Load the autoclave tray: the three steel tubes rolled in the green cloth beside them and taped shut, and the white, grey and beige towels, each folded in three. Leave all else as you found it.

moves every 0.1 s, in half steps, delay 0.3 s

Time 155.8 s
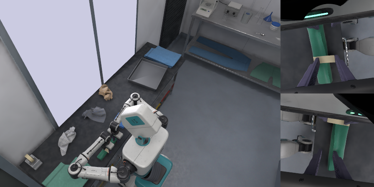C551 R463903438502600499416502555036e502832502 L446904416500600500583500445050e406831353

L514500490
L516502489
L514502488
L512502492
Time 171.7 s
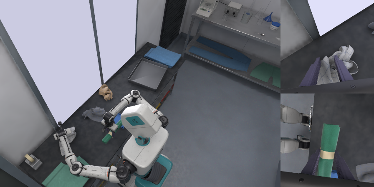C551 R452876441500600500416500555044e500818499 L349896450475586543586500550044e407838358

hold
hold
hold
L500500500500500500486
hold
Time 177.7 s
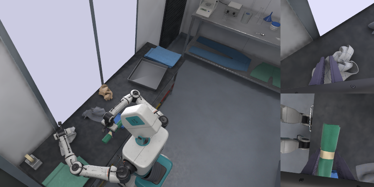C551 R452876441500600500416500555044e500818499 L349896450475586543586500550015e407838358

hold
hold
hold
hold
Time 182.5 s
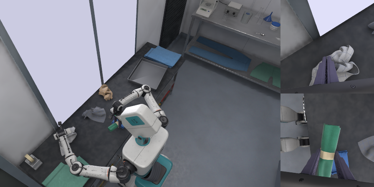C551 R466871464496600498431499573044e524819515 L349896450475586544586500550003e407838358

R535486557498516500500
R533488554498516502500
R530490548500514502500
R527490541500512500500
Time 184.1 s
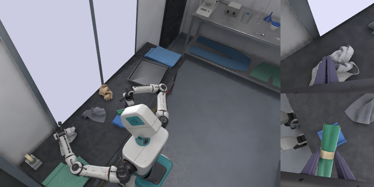C551 R484866494491600496455500589044e557821521 L349896450475586543586500550003e407838358

L506466491502502500500
L508462491502502500500
L508458489504502503500
L508456489
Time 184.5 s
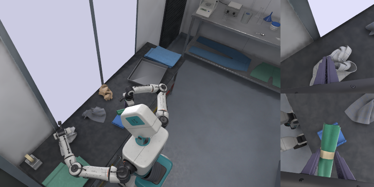C551 R484866494491600496455500589044e557821521 L350891449474586544586500550003e406836355

L508454487502502500500
L512452490504502501500
L512450488504502501500
L512450488504502501500
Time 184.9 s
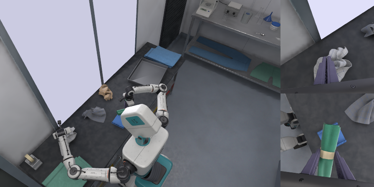C551 R484866494491600496455500589044e557821521 L352882447474585546587500549003e405832350

L514450488504502503500
L518450489504504503500
L520446489504504501500e502476476
L524440490506504501500
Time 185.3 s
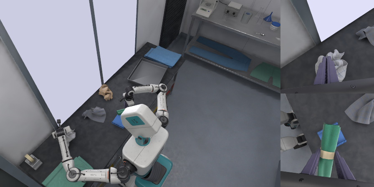C551 R484866494491600496455500589044e557821521 L355871444474583549588500548003e405829346

L531438487506504503500
L537434486508506503500
L539428486510506504500
L543426487510506502500
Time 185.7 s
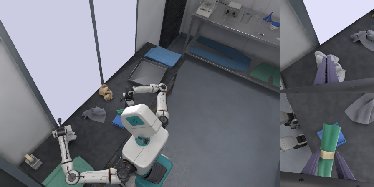C551 R484866494491600496455500589044e557821521 L360858442473581553589500546003e406825340

L545424487510506502500
L547424486510508504500
L549422486510508504500e509474473
L551422486511508504500
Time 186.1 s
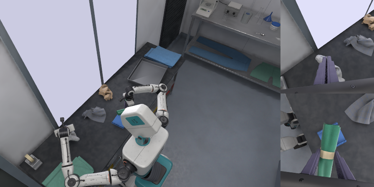C551 R484866494491600496455500589044e557821521 L368842439473576560591499542003e407821334

L553422487511508504500
L553424487512508502500
L551424486510506502500
L549426486510508504500
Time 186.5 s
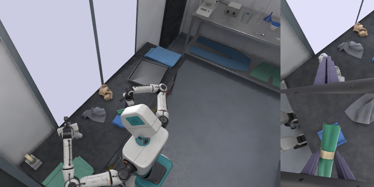C551 R484866494491600496455500589044e557821521 L379826436474570567593499537003e409817328

L549428488511508504500
L546432490511506504500
L544438489510506504500
L542442491508506503500e507478493
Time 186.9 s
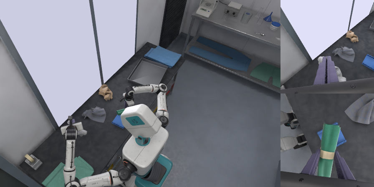C551 R484866494491600496455500590044e557821521 L391809433476563573595499532003e410813325

L538446490508506501500
L534452492508506501500
L530458493508506501500
L523466494
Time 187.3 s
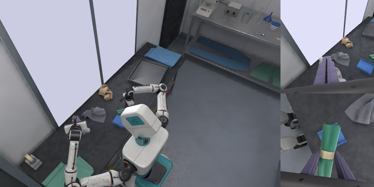C551 R484866494491600496455500589044e557821521 L399797432477558578596500529003e411809324

L517474495504502501500
L509486497
hold
hold
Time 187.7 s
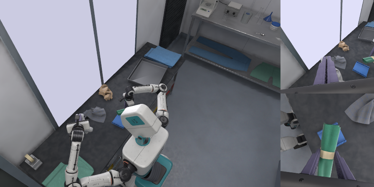C551 R484866494491600496455500589044e557821521 L406787430479554582597499525003e412806324

hold
hold
hold
hold
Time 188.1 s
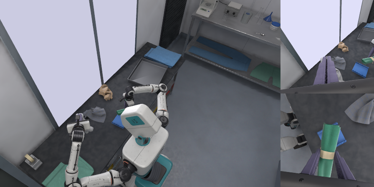C551 R484866494491600496455500589044e557821521 L407786430479553582597499525003e412805324

hold
hold
hold
hold
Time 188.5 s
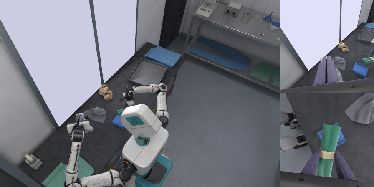C551 R484866494491600496455500589044e557821521 L407786430479553582597499525003e412805324

hold
hold
hold
hold
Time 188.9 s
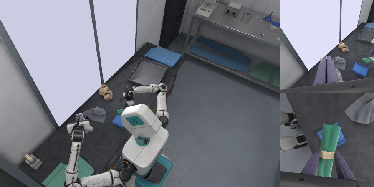C551 R484866494491600496455500589044e557821521 L407786430479553582597499525003e412805324

hold
hold
hold
hold
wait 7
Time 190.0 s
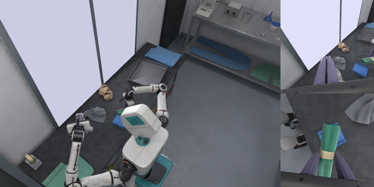C551 R484866494491600496455500589044e557821521 L407786430479553582597499525003e412805324

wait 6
R500498500503500496500
R500498500506500491500
R500500500507500485500 L500500500
R500500500507500483500
R500498500509500483500e462482498
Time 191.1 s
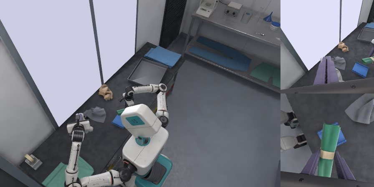C551 R484866494493600497455500590044e556821521 L407786430479553582597499525003e412805324

R500498500509500483500
R500498500506500487500e472480495
R500500500506500491500
R500498500503500494500e490486496
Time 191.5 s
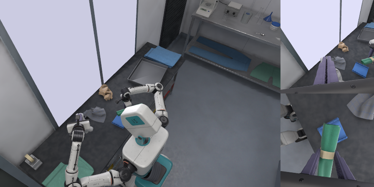C551 R484866494505600503455500590044e548818521 L407786430479553582597499525003e412805324

R500498500500500498494
R500500500
hold
R500502500500500500494
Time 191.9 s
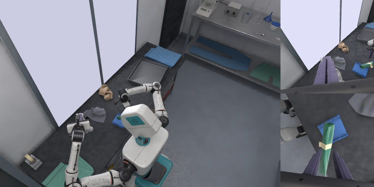C551 R484865494511599506455500590038e543815520 L407786430479553582597499525003e412805324

hold
R500500500500500500494
hold
R500500500500500500494
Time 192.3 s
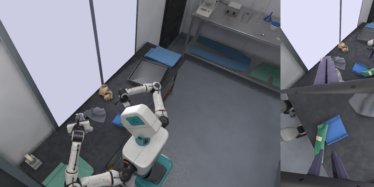C551 R484866494511599506455500589026e543815520 L407786430479553582597499525003e412805324

hold
R500500500500500500495
hold
R500500500500500500497
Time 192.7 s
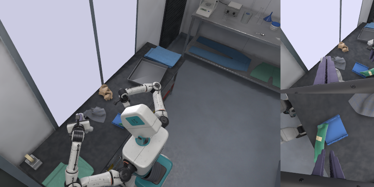C551 R484866494511599506455500589014e543815520 L407786430479553582597499525003e412805324

hold
hold
B499500496
B498500490
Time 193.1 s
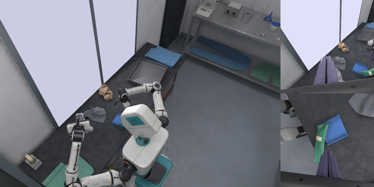C551 R484866494511599506455500589001e543815520 L407786430479553582597499525003e412805324

B497500482
B496500475
R502500500 B495500468
L502500502 B494500462
B492500455
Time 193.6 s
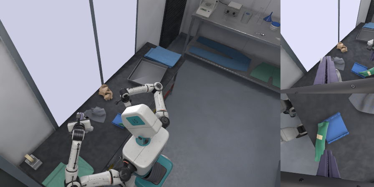C551 R487866495511599505458500591001e548815519 L409786433482553583598499522003e411805327

B491501449
B490501443
B490501438
R502500500 B489500434
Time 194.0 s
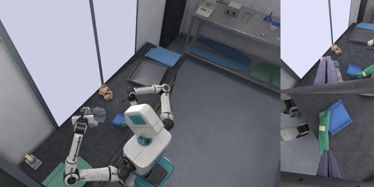C551 R502866497512599504469500595001e565815514 L417786445491553584599499511003e407805339

B488500430
L502498500 B487501426
B487501422
B487501420
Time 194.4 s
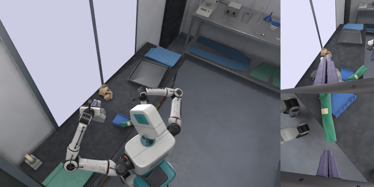C551 R526866497512599502487500599001e591815502 L432786462507553585600499492003e403805359

B486501418
B486501417
B486501417
B486501417
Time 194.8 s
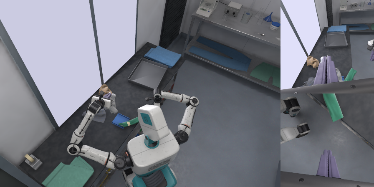C551 R556866491512599499510500599001e621815481 L457786478527553581595499469003e405805386

B486501417
B486501419
B487501421
B487501423
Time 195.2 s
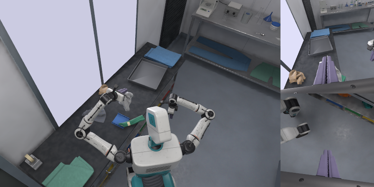C551 R586866476512599496535500594001e645815450 L486786489546553571584499446003e413805413

B488501426
B488501431
B489501435
B490501440
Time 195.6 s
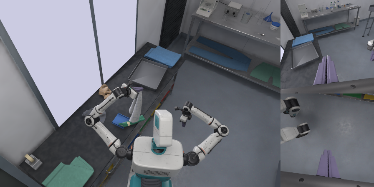C551 R610866456510599493557500582001e661815416 L516786492562553558569499427003e426805436

B491501445
B492500451
L498500500 B493500457
R500500502 B494500464
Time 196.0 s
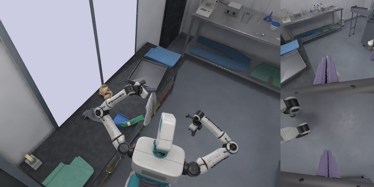C551 R625866435509599491572500569001e668815385 L541786489572553545553499415003e441805452

B495500471
L498500502 B496500477
B497500484
L498500502 B499500492
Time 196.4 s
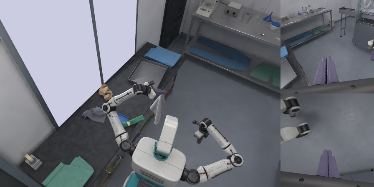C551 R633866420507599490581500559001e669815365 L557786485578553535541499409003e453805461

B501500498
R500500502 B506500500
B514500500
B522500500
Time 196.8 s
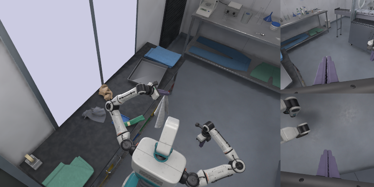C551 R635866413507599490584500555001e668815357 L562786482579553531536499407003e458805464

L502502502 B529500500
B535500501
B541500501
B547500500
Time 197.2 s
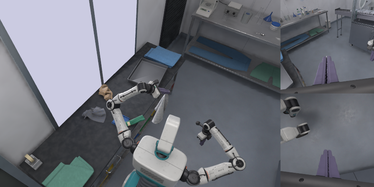C551 R638865418507599490584500555001e671815362 L565786487579553531536499407003e460805469

B552500500
B557500500
B561500501
B565500501
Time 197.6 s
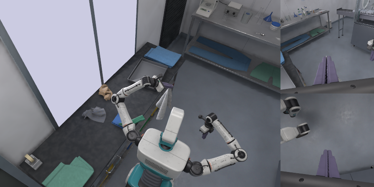C551 R646865434507599490583500555001e679815378 L573786502579553531537499407003e469805484

B568500500
B570500500
B571500501
B571500501
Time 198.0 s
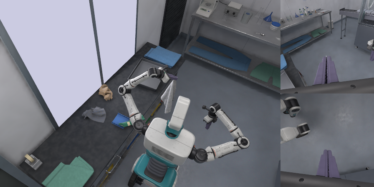C551 R659866457507599490583500555001e692815401 L586786526579553531537499407003e481805507

B571500500
B571500500
B569500501
B567500501
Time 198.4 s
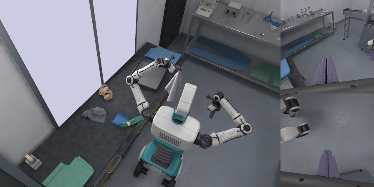C551 R674866485507599490583500555001e707815429 L600786553579553531537499407003e496805534

B563500501
B559500500
B555500500
B550500500
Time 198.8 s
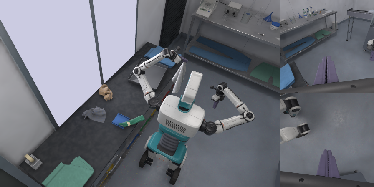C551 R689866512507599490583500556001e722815456 L615786580579553531537499407003e511805561

B545500501
B539500501
B532500500
B525500500
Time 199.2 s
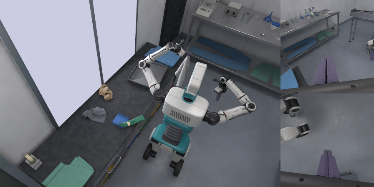C551 R700866533507599490583500556001e733815477 L627786602579553531537499407003e522805582

B518500500
B511500500
hold
B500500504
